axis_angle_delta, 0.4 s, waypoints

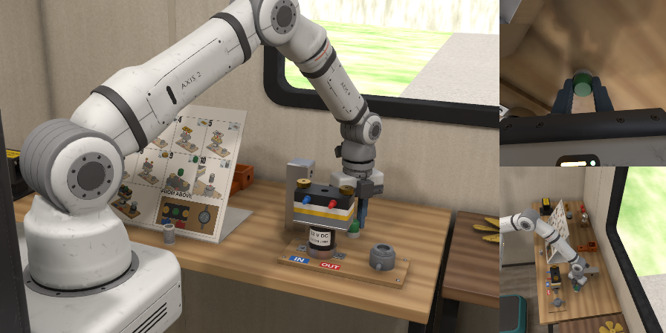R 643 -256 30, -1 0 -100, 73 -68 -1, 26. Base. Camera -508 -542 566, 85 40 -33, 43 -90 1

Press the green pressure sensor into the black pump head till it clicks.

position: -0.6 0.1 4.9; rotation: -0.01 -0.02 1.00 1.8; gripper: 1.6
base: 0.0 0.0 0.0
